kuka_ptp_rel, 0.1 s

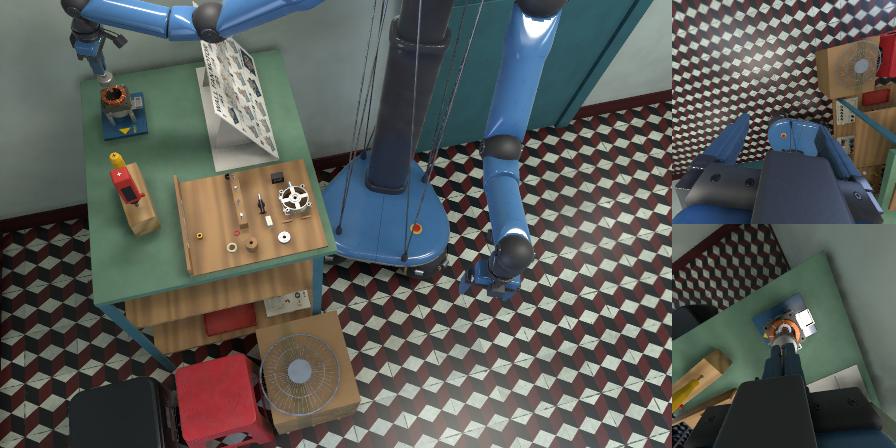R joints 84 53 50 0 -96 0, 143 -868 217, 1 -12 -99, -100 -10 0, 8. L joints 2 28 81 0 -109 -2, 594 231 142, 0 0 -100, 0 -100 0, 94. Torso joints 754. Base. Camera 1103 -108 1356, -46 -3 -89, -15 99 4

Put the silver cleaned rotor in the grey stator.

R: PTP_REL {A1 -0.01, A2 -0.06, A3 -1.85, A4 0.00, A5 1.89, A6 0.01}
R: GRIP(0.0)
